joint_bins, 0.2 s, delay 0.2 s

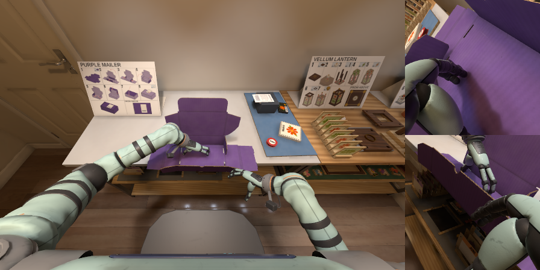R joints -15 28 -11 132 76 -76 19, 269 -139 853, -17 45 -88, 86 50 10, 81, tips 13 -16 100, 18 84 105, 4 85 105. L joints 42 29 -51 86 90 -68 -29, 439 34 805, 7 -1 -100, 1 100 -1, 81, tips 12 20 97, 17 -99 98, 2 -100 97. Torso joints 290. Base. Head 0 49. Camera 106 1 1411, 60 0 -80, 0 -100 0

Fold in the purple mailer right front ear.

116 119 135 125 130 145 127 195 128 134 129 128 128 128 128 126 128 128 128 128 128 128 128 128 255 128 128 128 128 128 128 128 128 128 128 128 128 128 128 128
